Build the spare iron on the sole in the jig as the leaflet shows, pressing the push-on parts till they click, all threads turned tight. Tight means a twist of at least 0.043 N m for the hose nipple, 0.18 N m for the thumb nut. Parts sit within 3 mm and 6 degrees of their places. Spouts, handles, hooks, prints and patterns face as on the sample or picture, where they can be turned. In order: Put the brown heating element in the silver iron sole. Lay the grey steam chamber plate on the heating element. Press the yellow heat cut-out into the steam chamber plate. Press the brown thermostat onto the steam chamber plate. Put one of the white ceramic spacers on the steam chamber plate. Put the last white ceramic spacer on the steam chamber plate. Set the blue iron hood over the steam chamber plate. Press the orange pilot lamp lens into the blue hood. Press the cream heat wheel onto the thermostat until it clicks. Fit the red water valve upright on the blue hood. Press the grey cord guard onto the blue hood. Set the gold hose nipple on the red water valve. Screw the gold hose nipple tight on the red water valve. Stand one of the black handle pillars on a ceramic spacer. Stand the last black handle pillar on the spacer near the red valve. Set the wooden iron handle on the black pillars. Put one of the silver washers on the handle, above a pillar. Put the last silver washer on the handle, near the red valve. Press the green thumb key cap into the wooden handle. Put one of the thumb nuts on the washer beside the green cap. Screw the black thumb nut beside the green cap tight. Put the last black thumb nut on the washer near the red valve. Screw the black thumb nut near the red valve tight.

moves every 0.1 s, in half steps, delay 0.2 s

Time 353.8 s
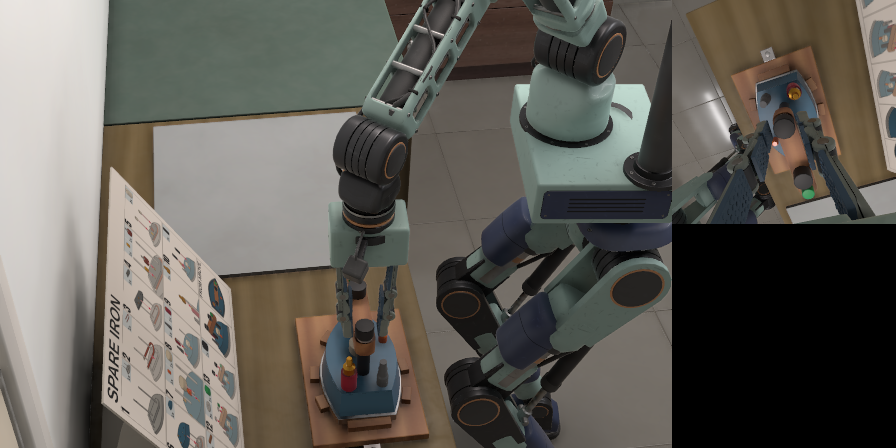C542 R510757499500600500403500474033e554651566

R500500500500398500500
R500500500500394500500
R500500500500394500500
R498500500500398500500
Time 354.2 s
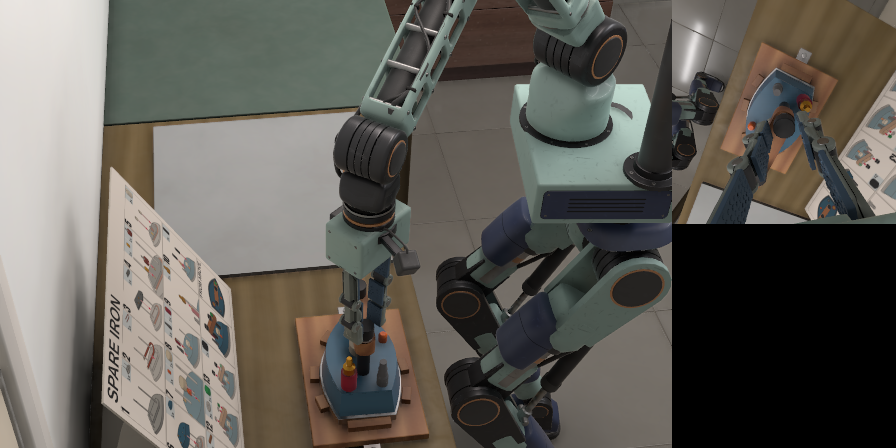C542 R510757499499600500449499414033e549652569

R500500500500396500500
R502500500500396500500e483506510
R500500500500420500500
R500500498500460500500
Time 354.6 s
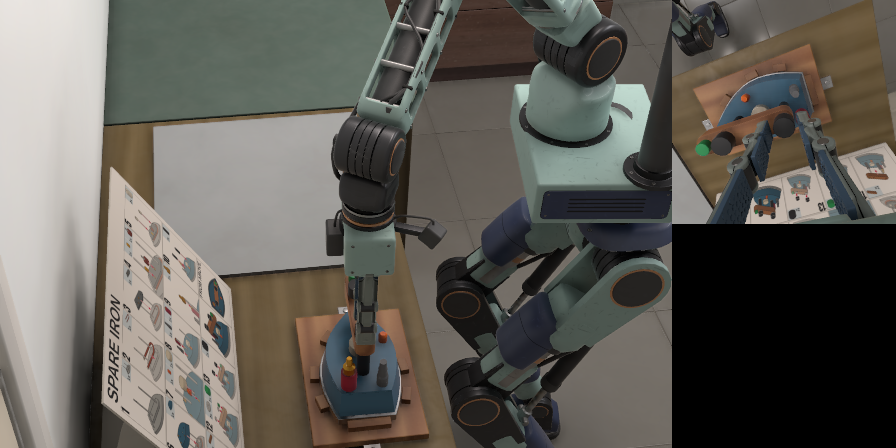C542 R510757499500600500524500403033e545654572

R500500500500490500500
R500500500
hold
R500500500500500500483
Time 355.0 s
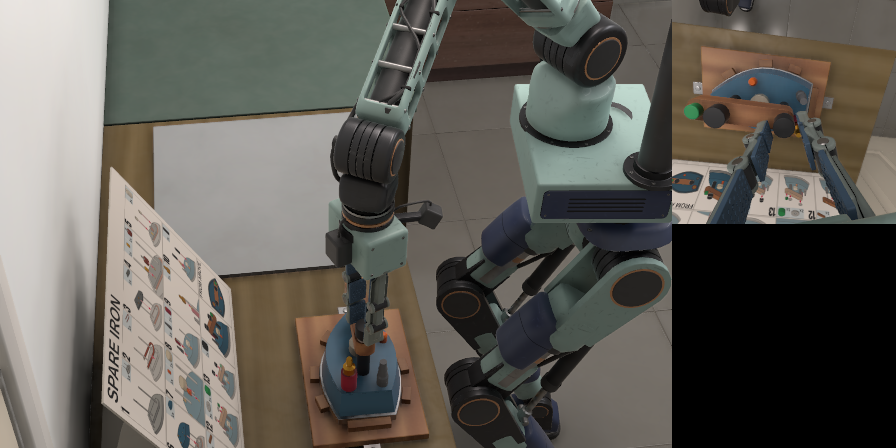C542 R510757499500600500550500413033e544654573

hold
hold
hold
hold
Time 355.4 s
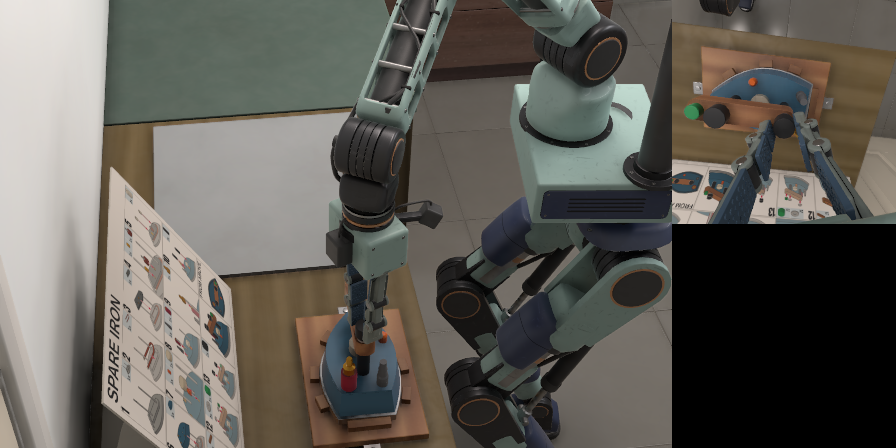C542 R510757499500600500550500413025e544654573

hold
R500500500500524500500
R500500500500566500500
R500500500500594500500
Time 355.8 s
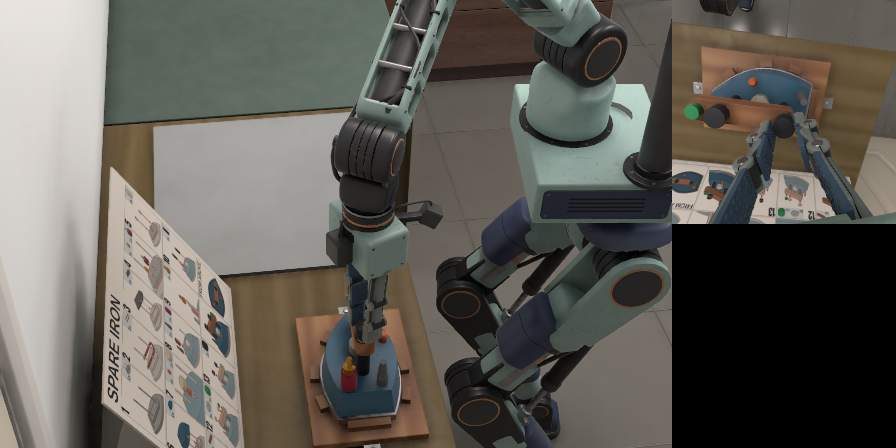C542 R510757499500600500548500412025e544654572

R500500500500604500500
R500500500500604500500
R500500500500604500500
R500500500500604500500
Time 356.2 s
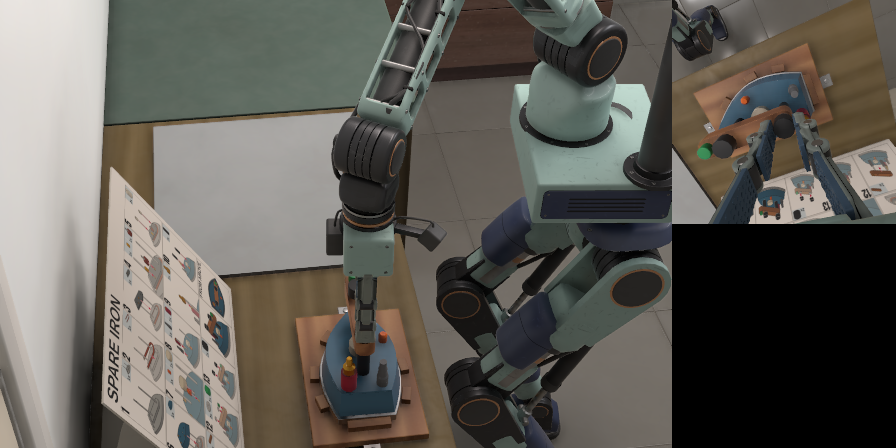C542 R510757499500600500482500402025e549652570

R500500500500604500500
R500500500500604500500
R500500500500606500500
R500500500500604500500
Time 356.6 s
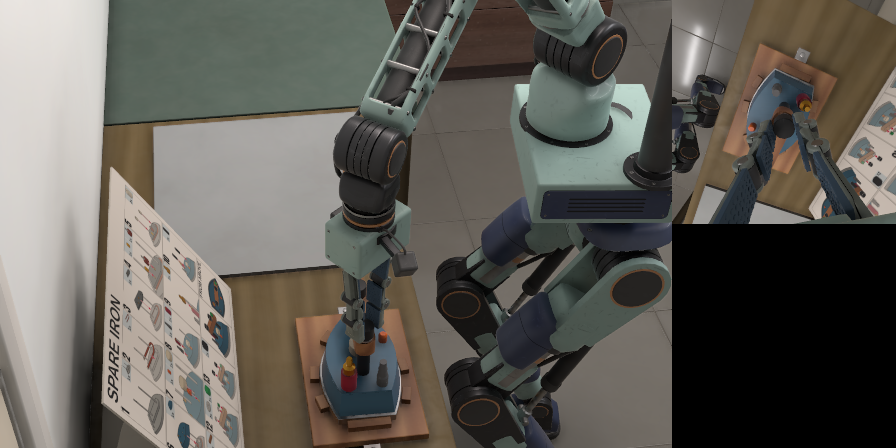C542 R510757499499600500418499443025e553651567

R500500500500604500500
R500500500500604500500
R500500500500606500500e524500482
R500500500500604500500
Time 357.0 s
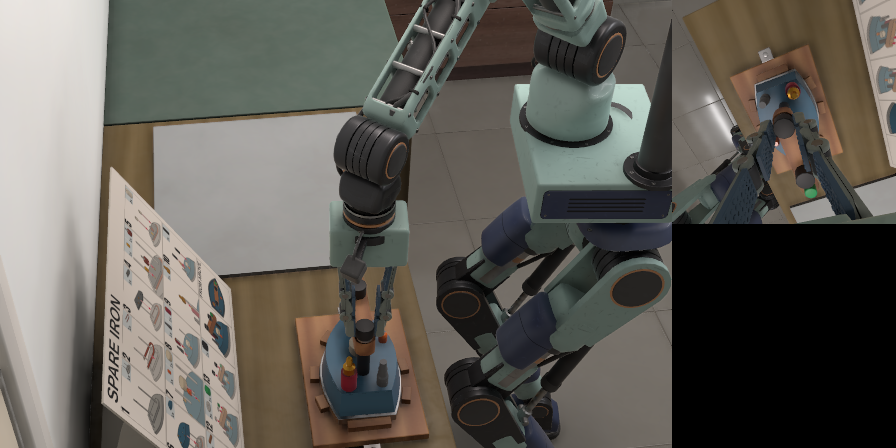C542 R510757499499600500402499517025e557651563

R500500500500604500500
R500500500500602500500
R500500500500604500500
R500500500500602500500
